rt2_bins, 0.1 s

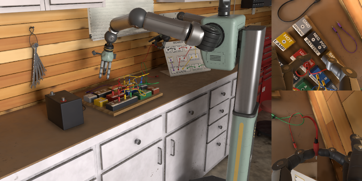R 678 -458 242, 58 26 -78, 78 -47 42, 5, tips 0 -13 127, 23 83 143, 0 10 129, -23 84 143. L 724 209 197, 28 -1 -96, 54 -83 16, 24, tips 0 22 145, 23 -98 133, 0 -20 147, -23 -102 129. Base. Camera -289 1556 658, 47 -81 -33, -87 -50 -2

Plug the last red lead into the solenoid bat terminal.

0 127 128 151 142 108 128 255 128 128 128 128 128 128 128 128 128 128 128 128 128 128 128 128 128 128 206 128 128 128 128 128 128 128 128 128 128 128 128 128 128 128
